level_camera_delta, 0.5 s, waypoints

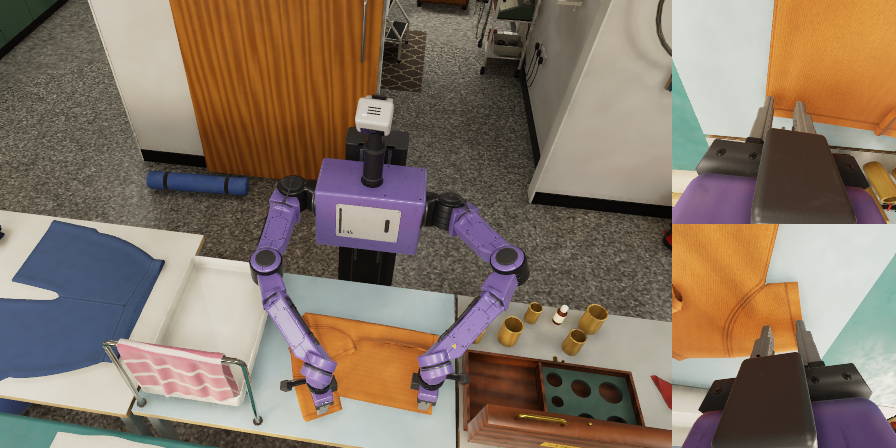R -29 1387 603, 0 100 0, 32 0 -95, 34. L 263 1386 614, 0 100 0, 21 0 98, 30. Base. Camera 2215, 1 73 68, 100 -1 0

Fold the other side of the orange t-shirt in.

R500514500500500500500 L500514500500500500500 B501500500
